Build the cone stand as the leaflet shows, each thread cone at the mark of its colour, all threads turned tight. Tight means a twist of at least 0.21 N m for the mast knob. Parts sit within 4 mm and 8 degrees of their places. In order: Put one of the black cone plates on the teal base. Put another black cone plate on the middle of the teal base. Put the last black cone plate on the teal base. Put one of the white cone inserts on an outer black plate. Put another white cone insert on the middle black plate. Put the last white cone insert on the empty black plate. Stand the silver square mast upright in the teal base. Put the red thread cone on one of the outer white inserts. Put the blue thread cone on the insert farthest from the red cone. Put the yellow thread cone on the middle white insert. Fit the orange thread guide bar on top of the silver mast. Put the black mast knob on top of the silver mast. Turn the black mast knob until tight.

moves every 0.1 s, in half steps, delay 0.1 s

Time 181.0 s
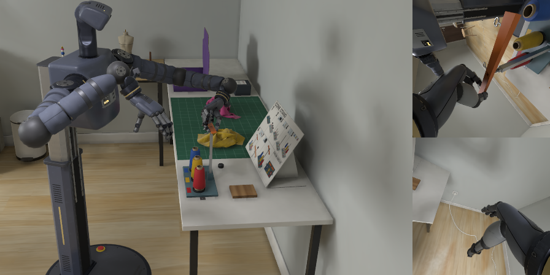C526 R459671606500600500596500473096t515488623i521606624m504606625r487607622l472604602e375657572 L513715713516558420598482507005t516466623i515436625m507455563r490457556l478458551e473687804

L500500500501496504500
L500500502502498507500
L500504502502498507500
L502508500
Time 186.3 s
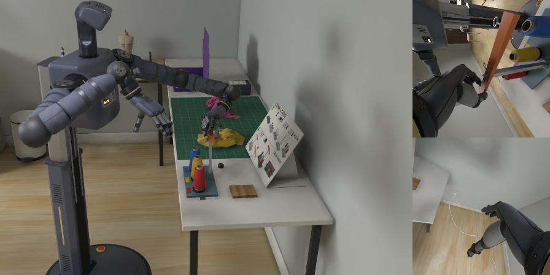C526 R459671606500600500596500473096t515488623i521606624m504606625r487607622l472604602e375657572 L512724714506571430600494503005t515466623i515436625m507455563r490457556l478458551e476688798

L508504494507500506500
L508502494
L505500495501500502500
hold
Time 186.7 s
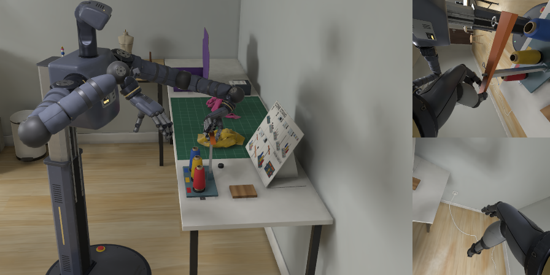C526 R459671606500600500596500473096t515488623i521606624m504606625r487607622l472604602e375657572 L513726713502574433600500503005t515466623i515436625m507455563r490457556l478458551e479688793

hold
hold
Lt502480493i505528489
L500498500t501500500i500501500
Lt500501500i500498500
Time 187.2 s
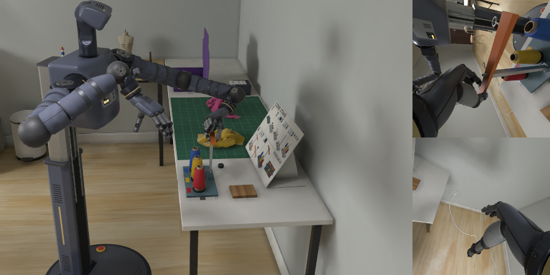C526 R459671606500600500596500473096t515488623i521606624m504606625r487607622l472604602e375657572 L513725712502574433600500503006t515467624i515437625m507455563r490457556l478458551e479688793

L500494500t500501499i499496500
L500486500t500502499i500496499
L500476502t500509500i500492500m500501503r500501502l500501501
L500466502t500510500i500492500m500501507r500500504l500501504
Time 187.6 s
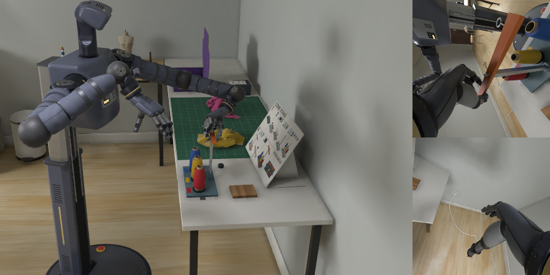C526 R459671606500600500596500473096t515488623i521606624m504606625r487607622l472604602e375657572 L513724712502574433600500503011t515470623i515433625m507455563r490457556l478458551e479687793

L500458500t500507501i500497501m500502507r500501505l500501503
L499462498m500500506r500501503l501501505
L498474500i500501500m500500505r500503504
L500486500l501501504
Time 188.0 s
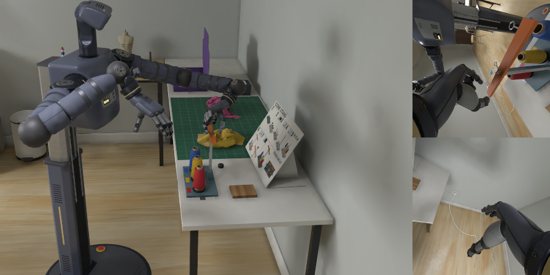C526 R459671606500600500596500473096t515488623i521606624m504606625r487607622l472604602e375657572 L513716712502574433600500503022t515479624i515427626m507457571r490458561l478460555e480684793

Lr500501503
Lr500500502
hold
Lr500500501
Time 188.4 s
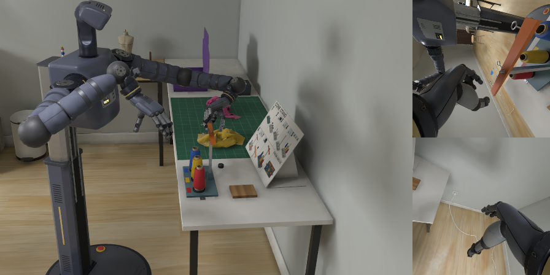C526 R459671606500600500596500473096t515488623i521606624m504606625r487607622l472604602e375657572 L513714712502574433600500503023t515479624i515427625m507457574r490460565l479461559e480684793

hold
hold
hold
hold
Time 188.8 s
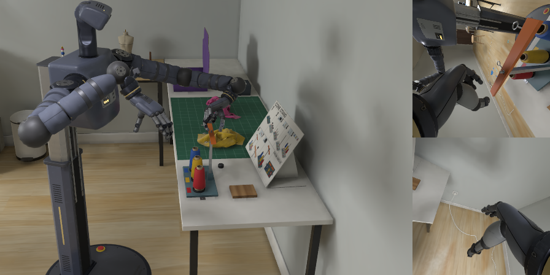C526 R459671606500600500596500473096t515488623i521606624m504606625r487607622l472604602e375657572 L513714712502574433600500503023t515479624i515427625m507457574r490460566l479461559e480684793

hold
B495500500
B483500500
B467500500
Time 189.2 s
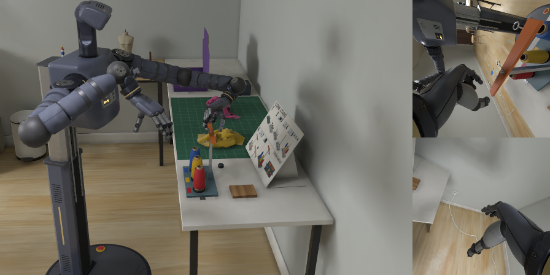C526 R459671606500600500596500473096t515488623i521606624m504606625r487607622l472604602e375657572 L513714712502574433600500503023t515479624i515427625m507457574r490460566l479461559e479684793

B455500499
B449500499
B449500499
B456500499
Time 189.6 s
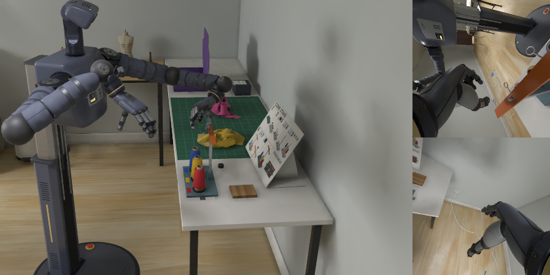C526 R442671611500600500596500473096t515488623i521606624m504606625r487607622l472604602e358657577 L495714718502574433600500503023t515479624i515427625m507457574r490460566l479461559e462684798

B469500499
B486500499
hold
hold
